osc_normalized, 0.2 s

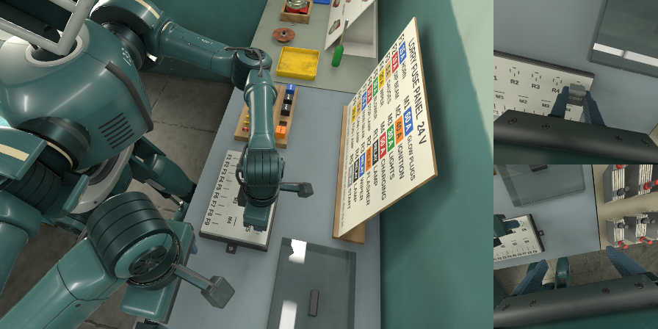R 342 -318 250, 0 0 -100, 0 -100 0, 110. L 431 -112 87, 0 0 -100, -2 -100 0, 27. Base. Camera 473 -401 726, -13 55 -82, 98 21 -2

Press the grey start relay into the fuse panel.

[0.000, 0.000, 0.000, 0.000, 0.000, 0.000, -1.00, 0.004, -0.025, -0.042, -0.004, 0.000, 0.002, 1.00, 0.000, 0.000, 0.000]
